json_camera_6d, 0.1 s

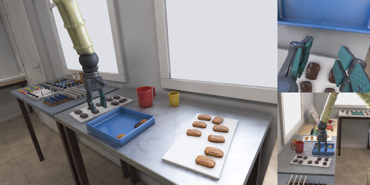R -205 66 877, 11 94 31, -80 27 -53, 50. Base. Camera 391, -12 -94 -32
{"arm": {"position": [-0.205, 0.066, 0.877], "rotation": [0.588, 0.192, -0.786, -0.802, 0.266, -0.535], "gripper": 0.050}, "base": [0.000, 0.000, 0.000]}

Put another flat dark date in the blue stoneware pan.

{"arm": {"position": [-0.229, 0.062, 0.916], "rotation": [0.556, 0.207, -0.805, -0.823, 0.271, -0.499], "gripper": 0.050}, "base": [0.000, 0.000, 0.000]}
